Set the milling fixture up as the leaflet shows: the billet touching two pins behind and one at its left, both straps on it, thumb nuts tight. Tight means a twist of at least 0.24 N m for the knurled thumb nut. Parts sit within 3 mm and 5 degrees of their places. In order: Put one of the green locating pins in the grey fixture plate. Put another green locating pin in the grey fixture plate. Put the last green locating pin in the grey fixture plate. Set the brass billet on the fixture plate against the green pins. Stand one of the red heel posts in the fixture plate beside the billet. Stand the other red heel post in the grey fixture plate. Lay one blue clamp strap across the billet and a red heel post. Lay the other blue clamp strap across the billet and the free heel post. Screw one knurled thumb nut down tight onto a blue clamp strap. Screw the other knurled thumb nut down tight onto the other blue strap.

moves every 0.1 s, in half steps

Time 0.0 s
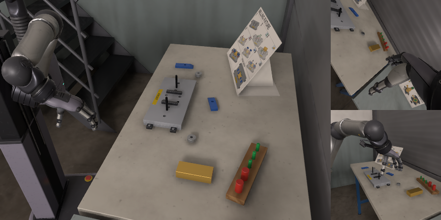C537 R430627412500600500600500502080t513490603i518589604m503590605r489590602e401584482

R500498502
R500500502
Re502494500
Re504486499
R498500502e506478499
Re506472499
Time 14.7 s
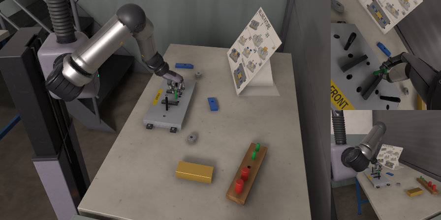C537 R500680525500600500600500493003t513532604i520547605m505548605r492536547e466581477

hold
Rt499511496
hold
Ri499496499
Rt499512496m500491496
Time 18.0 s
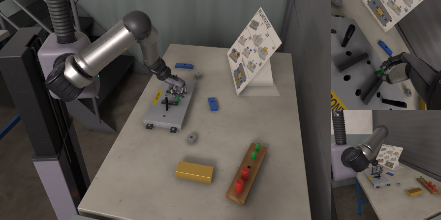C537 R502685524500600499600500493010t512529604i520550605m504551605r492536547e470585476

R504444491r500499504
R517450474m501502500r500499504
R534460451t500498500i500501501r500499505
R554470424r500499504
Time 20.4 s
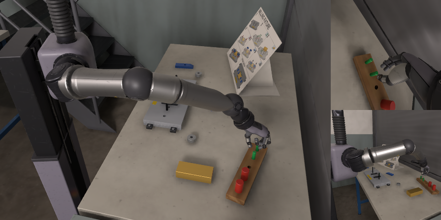C537 R564679438499600500600501492018t512524604i520555606m505555605r492534555e473605425

hold
hold
R498498502
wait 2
R497508503500498500500
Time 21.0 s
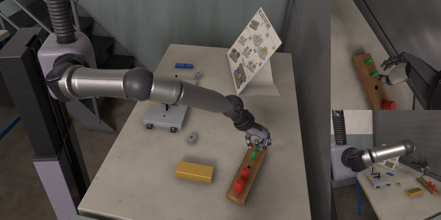C537 R565680438500600500600500491018t512524604i520555606m505555605r492534555e474606425

R495518505
R497532505
R497538503
R498536502500498500500
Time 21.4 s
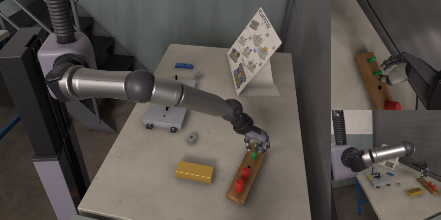C537 R564684438500600500600500492018t512524604i520555606m505555605r492534555e475608426

R498528500t501503500i500495500m500496500
R498516502t501504500i500494500m500495500
R498506502500502500500i500494500m500495500
R498500502t500504501i500493500m500495500
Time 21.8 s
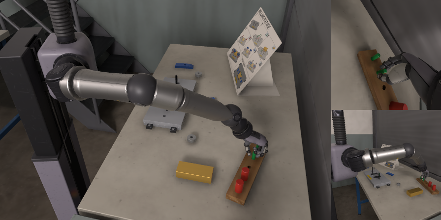C537 R564688438500600500600500492010t513527604i520549606m505551605r492534555e475610426

Ri500494500m500495500
Rt500504500i500494499m500494500
Rt500505498i499497498m500498498
Rt501511496i498496498m499496497r500500498
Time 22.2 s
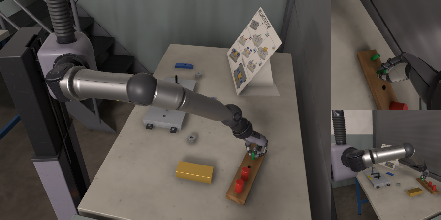C537 R564688438500600500600500492005t513528605i521544606m506547606r492534555e475610427

Rt502518493i498494497m499493496
Ri498493497m499492496r500500497
Rt501511496i499494498m500493497
R497494503r500500498
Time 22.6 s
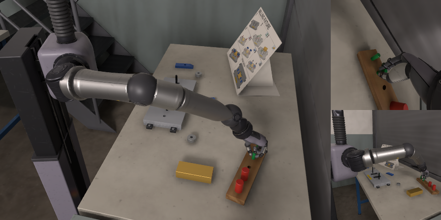C537 R564689438500600500600500492002t513531604i520544605m505548605r492534553e475610427

Rr500500498
Rr500500498
hold
Rr500500498
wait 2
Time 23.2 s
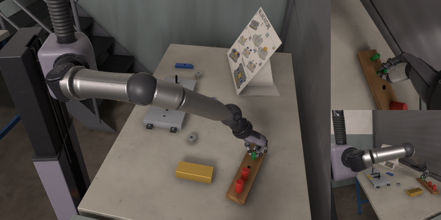C537 R564688438500600500600500492003t513531604i520544605m505548605r492534549e475610426

R497478503r500501498
R497458505
R494446508
R489444517
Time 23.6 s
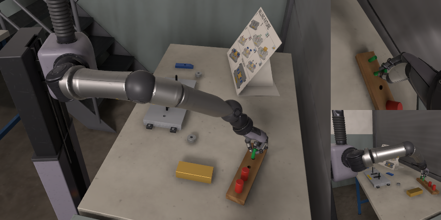C537 R564683439500600500600500492003t513531604i520544605m505548605r492535547e474607426

R474448541t500512496m499492496r500501499
R458454569t500510496i498496498
R442460595e484418530
R431468610e485418544
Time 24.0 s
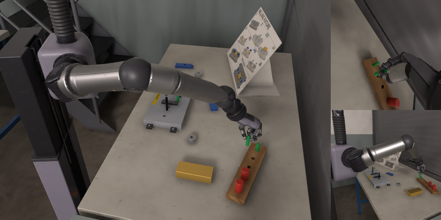C537 R558675448500600500600500492002t513531604i520544605m504548605r492536546e472597427

R426474615500500500500t501512496
R426480617t501514495i499494498m500491496
R426484617t501510497i499496499m500493497
R426488617t501512496i499495498m500492496
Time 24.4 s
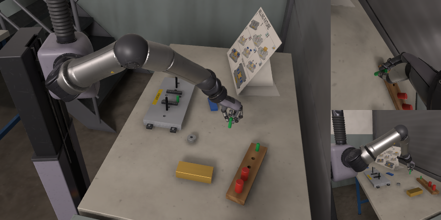C537 R546672468500600500600500492002t513531604i520544605m504548605r492536546e470585437

R425492620m500491496
R427494619t501513495
R427496619t501514495i498495498m500490495
R427498619t501515494i498494498
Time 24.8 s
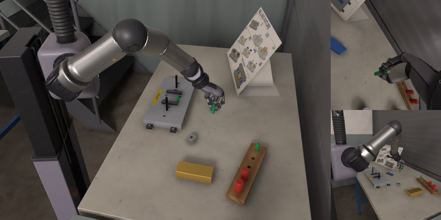C537 R533671488500600500600500492002t513531604i520543605m504548605r492536546e468579447

R427500619
R427502619
R427504619
R427506619
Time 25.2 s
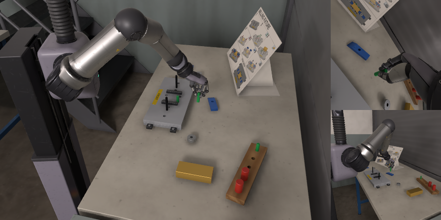C537 R521671508500600500600500492002t513531604i520543605m504548605r492536546e468578461

R426512617
R428516615
R437520601
R449522581e511534549
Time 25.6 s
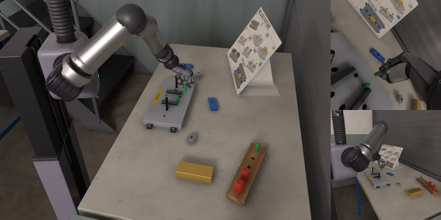C537 R509674527500600500600500492002t513531604i520543605m504548605r492536546e466580475

R467526555t500514495e523544521
R482532529e530548504
R492534512e523538501
R495532503e515528503
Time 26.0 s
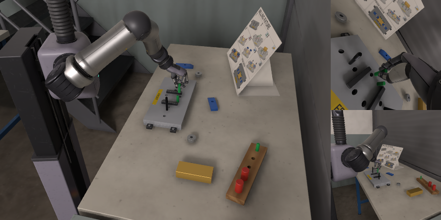C537 R504679534500600500600500492002t512531604i520543605m504548605r492536546e470587478

R497520503
R498510500
hold
hold
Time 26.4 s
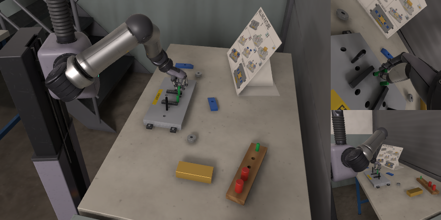C537 R504682534500600500600500492002t512531604i520543605m504548605r492536546e471589479

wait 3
R500500498
hold
hold
R500500500
hold
hold
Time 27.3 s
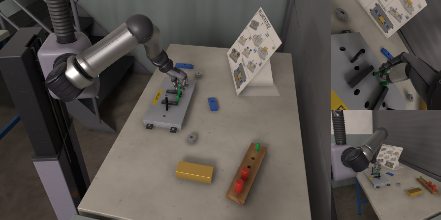C537 R504682534500600500600500492002t512531604i520543605m504548605r492536546e471589478

R500500502t499515494i499495498m500489494
R502504502500500498500e506508499
R502508502e510514498
R502512502e511518495
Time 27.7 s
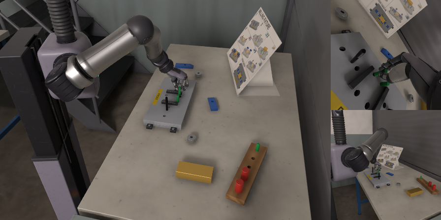C537 R505683534501600500600499492001t512531604i520543605m504548605r492536546e472590478

R502512502e511520495
R500514500e509518496
R498512500e508514498
R498514498
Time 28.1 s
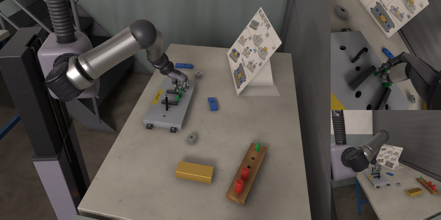C537 R505685534501600500600499492001t512531604i520543605m504548605r492536546e474593478

R498514500
R498514500
R498510500
R498506500
